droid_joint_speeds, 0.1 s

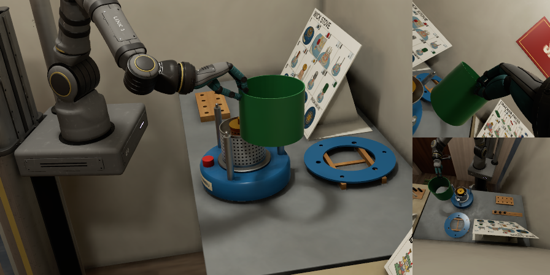R joints 19 14 -28 113 -87 -67 57, 494 -166 293, 55 22 -80, 74 32 59, 0, tips 12 36 104, 19 47 105, 4 45 106. Torso joints 566. Base. Camera 613 -1189 734, -17 87 -46, 99 14 -10

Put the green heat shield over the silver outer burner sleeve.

[-0.01, -0.23, 0.00, 0.20, -0.23, -0.22, -0.06, 1.00, 0.000, 0.000, 0.000, 0.000, 0.000, 0.000, 0.000, 0.000, 0.000, 0.000, 0.000, 0.000, 0.00]
